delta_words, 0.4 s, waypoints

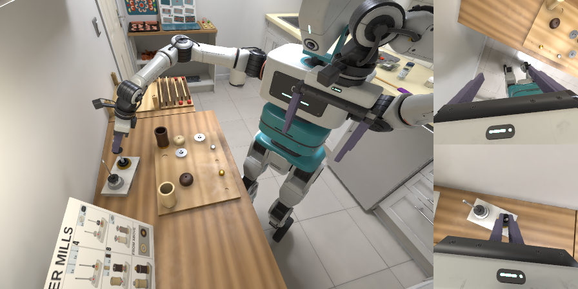R -380 587 547, -42 90 -11, -27 0 96, 14. L 250 338 354, 0 100 0, -73 0 69, 128. Base. Camera 719, 3 71 70, 100 -4 0

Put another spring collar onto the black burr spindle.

R down 44 tipaway 0 close 7 L right 0 B500500500
